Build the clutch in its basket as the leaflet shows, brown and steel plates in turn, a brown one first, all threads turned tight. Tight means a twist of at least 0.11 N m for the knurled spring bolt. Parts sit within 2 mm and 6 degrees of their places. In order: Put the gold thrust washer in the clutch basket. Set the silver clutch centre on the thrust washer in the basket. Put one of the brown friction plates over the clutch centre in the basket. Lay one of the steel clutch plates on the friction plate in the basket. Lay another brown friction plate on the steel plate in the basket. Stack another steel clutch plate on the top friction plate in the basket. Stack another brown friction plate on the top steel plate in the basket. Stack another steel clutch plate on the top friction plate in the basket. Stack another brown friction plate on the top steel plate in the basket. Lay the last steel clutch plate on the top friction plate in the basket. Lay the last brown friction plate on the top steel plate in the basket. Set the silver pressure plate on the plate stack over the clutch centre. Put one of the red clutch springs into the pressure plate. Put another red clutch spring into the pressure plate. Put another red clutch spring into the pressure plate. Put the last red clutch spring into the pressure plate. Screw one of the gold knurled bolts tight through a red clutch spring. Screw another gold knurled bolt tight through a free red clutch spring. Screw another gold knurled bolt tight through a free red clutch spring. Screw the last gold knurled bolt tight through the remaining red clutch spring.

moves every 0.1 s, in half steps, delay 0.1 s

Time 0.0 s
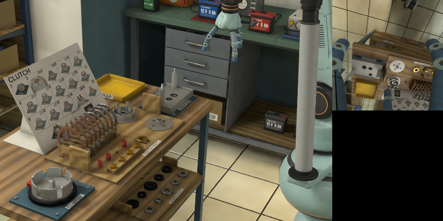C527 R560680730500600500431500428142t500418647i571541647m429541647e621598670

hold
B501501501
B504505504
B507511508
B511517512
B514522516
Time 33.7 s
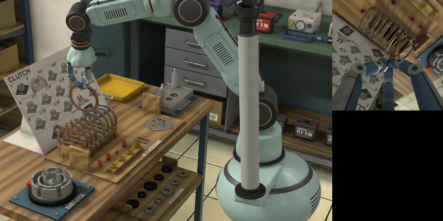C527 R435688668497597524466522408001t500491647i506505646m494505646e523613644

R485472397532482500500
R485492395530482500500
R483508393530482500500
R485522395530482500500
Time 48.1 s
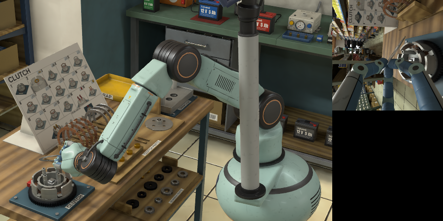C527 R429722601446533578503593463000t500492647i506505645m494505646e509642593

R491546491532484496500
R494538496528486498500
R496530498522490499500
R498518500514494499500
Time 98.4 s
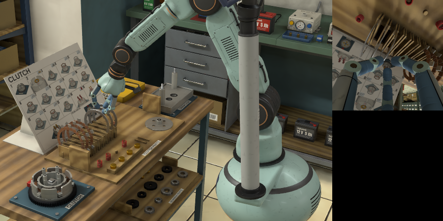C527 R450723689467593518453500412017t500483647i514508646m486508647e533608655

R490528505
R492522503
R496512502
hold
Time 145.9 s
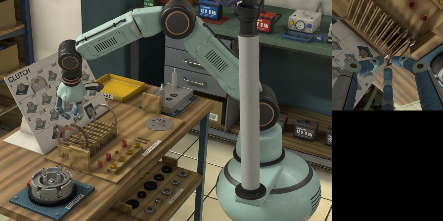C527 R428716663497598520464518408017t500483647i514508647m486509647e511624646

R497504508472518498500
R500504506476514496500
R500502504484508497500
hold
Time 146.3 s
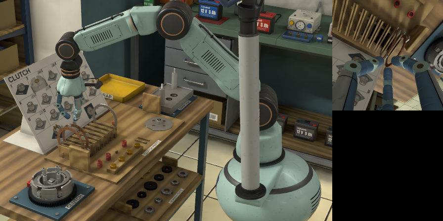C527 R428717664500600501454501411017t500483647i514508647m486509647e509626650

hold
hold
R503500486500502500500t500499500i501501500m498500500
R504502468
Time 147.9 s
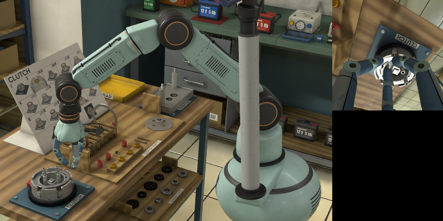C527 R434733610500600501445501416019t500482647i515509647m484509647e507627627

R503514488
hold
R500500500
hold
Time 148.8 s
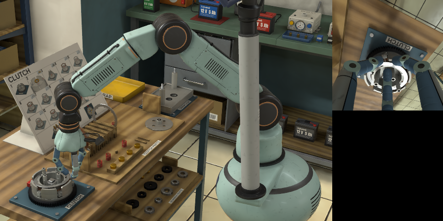C527 R434736607500600500438500421022t500481647i516510647m483509647e507628626

R499500490500540500500t500496500i504502500m496503500
R499498488500544500500t500496500i504503500m496503500
R499498488500544500500t500495500i504503500m495503500
R497500488500544502500t500494500i505503500m495503500
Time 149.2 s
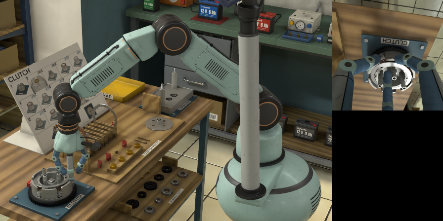C527 R434735605500600500417500444034t500475647i521512647m479513647e507629624

R497500488500542502500i504502500m496502500
R499498490500542500500t500495500i505503500m495503500
R499498490500544500500t500496500i505503500m495502500
R497500490498544500500t500495500i505503500m495503500
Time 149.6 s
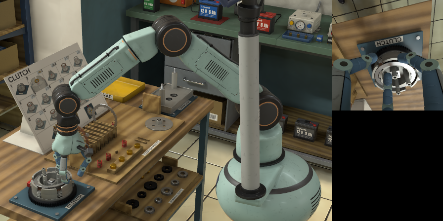C527 R434735602500600500404500474047t500468647i527516647m473516647e506629623

R499500488498542500500
R499500490500536500500
R499498492500530500500
R498498496500518500500
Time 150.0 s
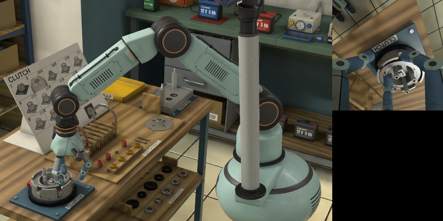C527 R433735600500600500400500503055t500464647i531518647m469518647e506630622

hold
hold
R502512500
R502524500
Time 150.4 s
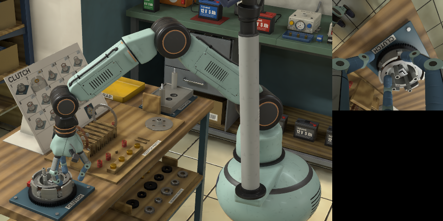C527 R433735600500600500400500508056t500464647i531518647m469518647e506630622

R500526502
R500520502
R500516500
R500512500
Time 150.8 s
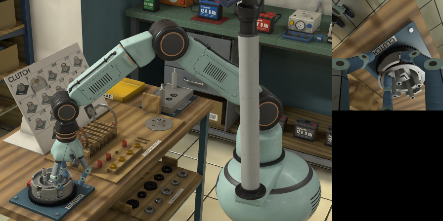C527 R433740600500600500400500508056t500464647i531518647m469518647e504632622

R500506498
R500504496
R500504496
R500504496
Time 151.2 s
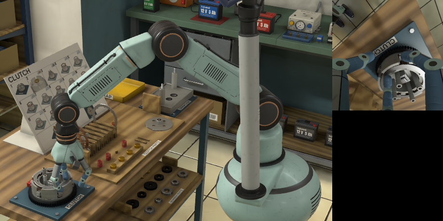C527 R433741599500600500400500508056t500464647i531518647m468518647e504632622

R500504494m501500500
R499504492
R499504492m502500500
Rm501500500
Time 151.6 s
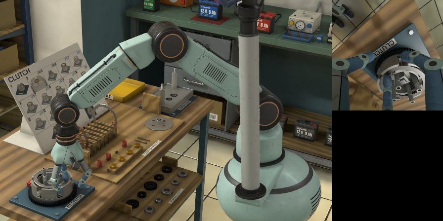C527 R433741598500600500400500508056t500464647i531518647m468518646e504633621

R500500496
R500498496
R500488498m501500500
R500474500
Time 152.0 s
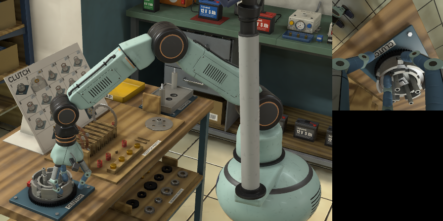C527 R433741597500600500400500508055t500464647i531518647m469518646e504632621

R500468500
R500470500
R500482500
hold
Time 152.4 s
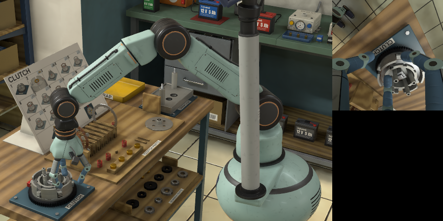C527 R433735597500600500400500508055t500464647i531518647m469518646e506630621

hold
hold
R499494512500492500500t500512500i489494500m510494500
R498486524500484500500
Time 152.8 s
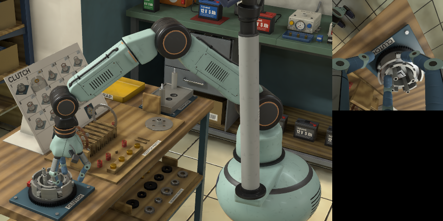C527 R433734598500600500400500506051t500467647i529517647m471517647e506629622

R497476544500476500500t500513500i489493500m510494500
R494472562500470500500t500508500i490494500m510494500
R493468580500466500500t500504499i495497498m504497499
R494468592500468500500t500505500i496498500m503498500
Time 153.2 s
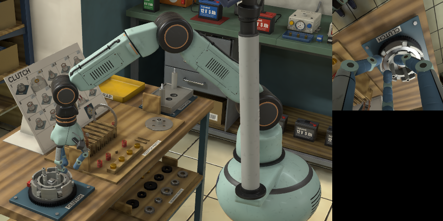C527 R432728611500600500401500484023t500480647i516509647m483510647e508626628

R493470596502470500500t500503499i497498499m503498499
R491472598502470500500t500505498i493496497m507496497
R491474598500470498500t500502499i498499499m502499499
R493474600500470498500t500504499i496498498m504498498
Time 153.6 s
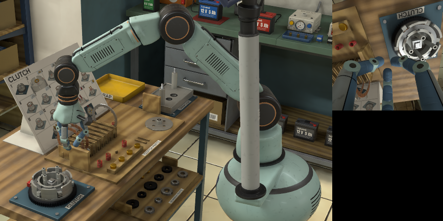C527 R430722632500600499407500462012t500485645i511507645m488507645e510624638

R493476598502470500500t500499501i501501501m499501501
R492478594502468500500t500502499i497498499m503498499
R492482582502466500500t500497501i503502502m498501502
R495488572502464500500t500498501
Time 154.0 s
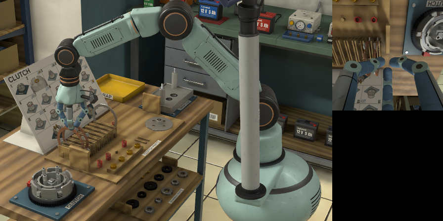C527 R429717652500600500419500441010t500486645i511506645m488507645e510624646

R496494556502466500500
R497498542500466500500
R498502528500466500500
R497504520502468500500
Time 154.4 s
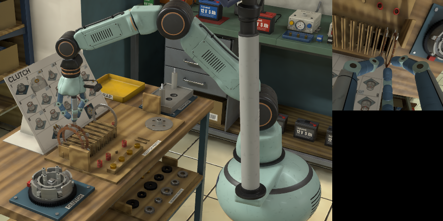C527 R428716662500600499437500422016t500484646i514508646m486508646e510625650

R497504512502470500500
R500504506500476500500
R500504502500486500500
R500502500500494500500
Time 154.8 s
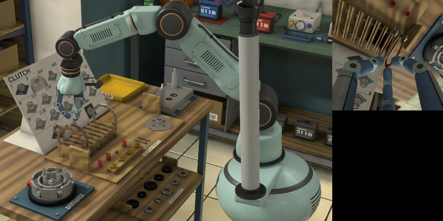C527 R428717664500600500452500412016t500484646i514508646m486508646e509626651

hold
R500500500
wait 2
R500510500
R500522500
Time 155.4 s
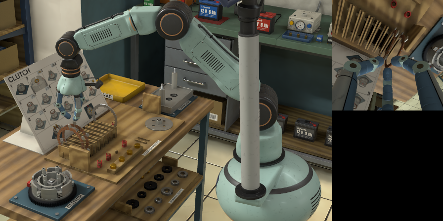C527 R428717664500600500453500412016t500484646i514508646m486508646e509626651

R500530500
R498532502
R498530502
R500524500
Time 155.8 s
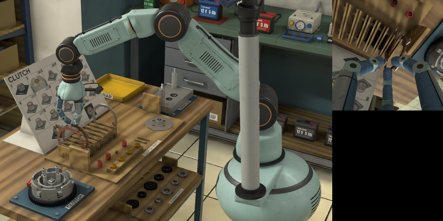C527 R428724664500600500453500412016t500484646i514508646m486508646e507629651

hold
R500504500
R500500500
Rt500504500i496497500m504498500
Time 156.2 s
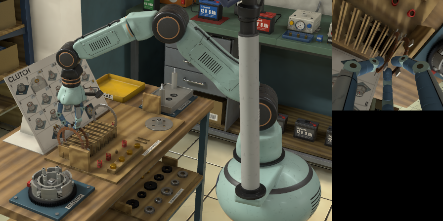C527 R428726664500600500453500412016t500484646i514508646m486508646e507629651

hold
Rt500505500i496497500m504498500
Rt500504500i495498500m504498500
Rt500505500i495498500m504498500
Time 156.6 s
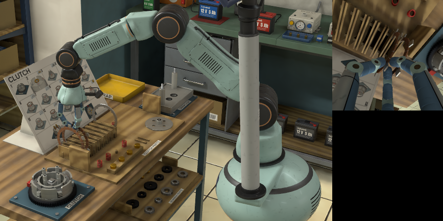C527 R428726664500600500453500412007t500488647i510506647m490506647e507629651

Rt500499500i500500499m504497500
Rm505496500
Rt500503498i497497498m502498498
Rt500509497i492495497m505497496
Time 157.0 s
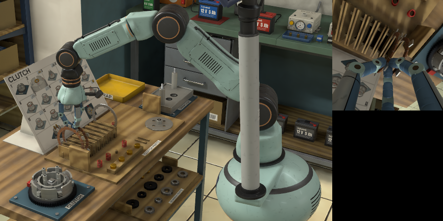C527 R428726664500600500453500412004t500487647i509505646m494504648e507629651

Rt500512495i488493494m508495493
Rm509493493
Ri490492494
hold
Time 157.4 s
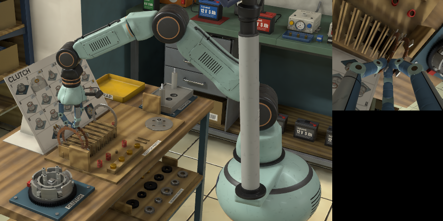C527 R428726664500600500453500412001t500490647i506505646m494505646e507629651

Ri491492494m509493494
Ri490493494m510493494
R500492500
R500476500
R500456500
R502436498
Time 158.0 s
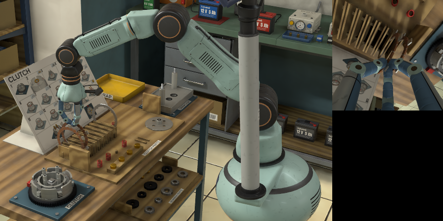C527 R428721664500600500453500412001t500490647i506505646m494505646e508627651

R501420492506498500500
R499412482516492501500
R500410472524486500500
R500412464528484500500
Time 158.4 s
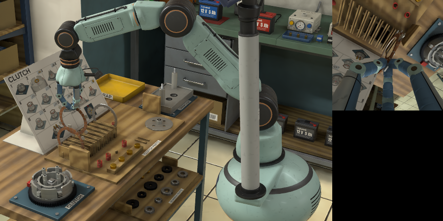C527 R428703661499599510458509410001t500490647i506505646m494505646e513622646

R499422452530484500500
R498448440532484500500
R497474428534482500500
R497494420534482500500
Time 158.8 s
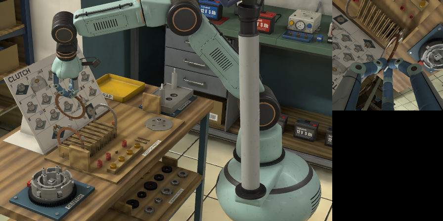C527 R427690649496594533470530410001t500490647i506505646m494505646e516618636

R498510418532482500500
R496526416532482500500
R496540414532482500500
R498548416532482502500
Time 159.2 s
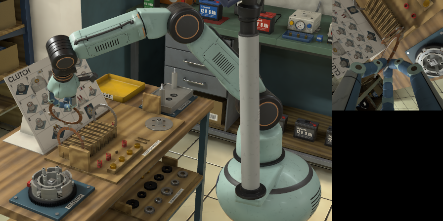C527 R426695631490584554482551416001t500490647i506505646m494505646e514621623

R498554418532482502500
R497558422532482502500
R499560428532482500500
R498560434532482500500
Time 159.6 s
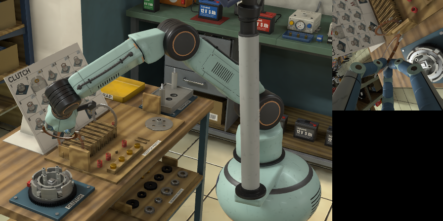C527 R426707615480568570492570429001t500490647i506505646m494505646e509630609

R498558442532482502500
R500556448532482502500
R501554456532482502500
R500548464532482502500
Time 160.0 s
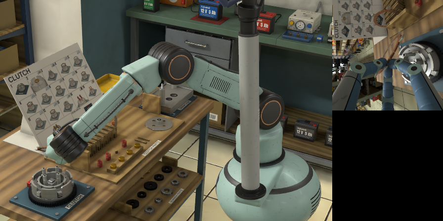C527 R425718604469550581500585448001t500490647i506505646m494505646e506643597

R500544472532482500500
R501540478532482500500
R501536484532482502500
R501530490532482502500
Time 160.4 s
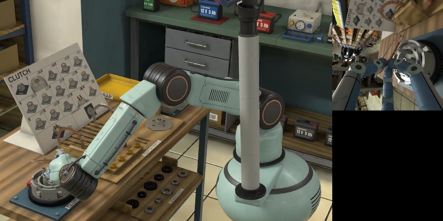C527 R425727599458529586505595470001t500490647i506505646m494505646e504654589

R500528494530484502500
R500522496526486502500
R502516498518490501500
hold
